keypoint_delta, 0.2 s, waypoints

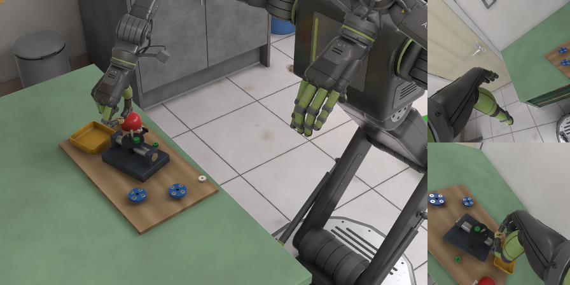R -258 909 1194, 0 100 0, -56 0 -83, 6, tips 18 32 106, 18 61 108, 6 45 65, -10 42 58, -22 41 53. L 168 663 892, 0 100 0, 76 0 65, 96, tips 15 12 123, 21 -106 124, 4 -106 125, -13 -107 122, -28 -104 102. Base. Camera 1847, -2 63 77, 100 3 0

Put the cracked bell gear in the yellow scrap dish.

R467502522502501491501501507t500501499i501496498m500500500r500500500l500500500 L499500500 B500500500
